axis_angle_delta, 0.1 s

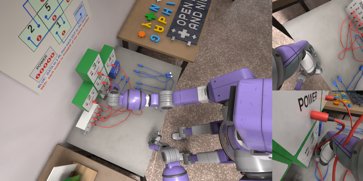R 642 -374 62, 47 -7 -88, -45 -88 -17, 0, tips 18 37 105, 18 59 108, 7 44 64, -10 43 57. L 370 -71 91, -14 -80 -58, -56 -41 72, 12, tips 17 -28 107, 17 -66 108, 6 -44 74, -10 -40 66. Base. Camera 479 26 1094, -2 -36 -93, -100 8 -1

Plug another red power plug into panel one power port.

right position: 0.7 -0.2 0.1; rotation: 0.00 0.00 -1.00 1.5; thumb: 0.3 1.8 -1.1; index: 0.4 -1.7 -1.1; middle: 0.0 0.0 -0.1; ring: 0.0 0.0 -0.1
left position: 0.0 0.0 0.0; gripper: 1.2; thumb: 0.0 0.1 0.0; index: 0.0 0.0 0.0; middle: 0.0 0.0 0.0; ring: 0.0 0.0 -0.1
base: 0.0 0.0 0.0
